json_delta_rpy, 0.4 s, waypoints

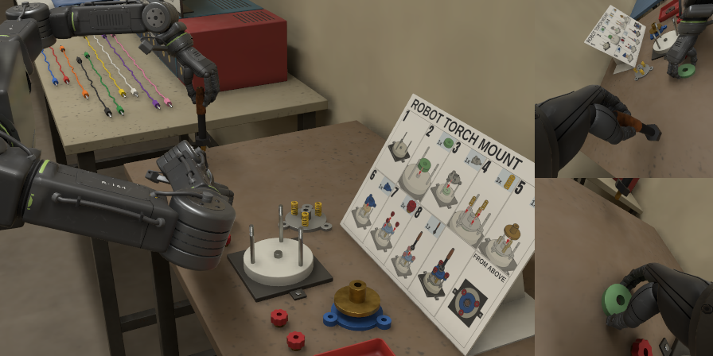R 433 124 14, 0 0 -100, 70 71 0, 49, tips 13 7 105, 20 68 105, 5 68 105, -8 34 49, -18 33 44. L 463 360 190, 0 0 -100, -76 65 0, 15, tips 12 -24 105, 18 -52 106, 3 -50 106, -10 -45 102, -23 -46 92. Base. Camera 260 -1041 715, 22 86 -46, 97 -25 -2

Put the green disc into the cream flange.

{"right": {"position": {"x": 3.3, "y": -7.3, "z": 29.3}, "rotation": {"roll": -0.3, "pitch": -0.3, "yaw": 0.0}, "grip": 0.42, "thumb": {"thumb_x": 0.9, "thumb_y": 20.7, "thumb_z": -2.1}, "index": {"index_x": -1.0, "index_y": -10.8, "index_z": -1.1}, "middle": {"middle_x": 0.0, "middle_y": -11.6, "middle_z": -2.3}, "ring": {"ring_x": -0.1, "ring_y": 0.6, "ring_z": -1.1}, "little": {"little_x": 0.0, "little_y": 1.0, "little_z": -0.9}}, "left": {"position": {"x": -0.2, "y": -0.2, "z": 0.7}, "grip": 0.00, "thumb": {"thumb_x": 4.0, "thumb_y": -14.0, "thumb_z": -4.0}, "index": {"index_x": -0.4, "index_y": 13.6, "index_z": -4.6}, "middle": {"middle_x": 0.3, "middle_y": 2.0, "middle_z": -1.1}, "ring": {"ring_x": 0.0, "ring_y": 0.1, "ring_z": 0.0}, "little": {"little_x": 0.1, "little_y": 0.0, "little_z": 0.0}}, "base": {"forward": -0.3, "left": 0.0, "turn_left": 0.0}}
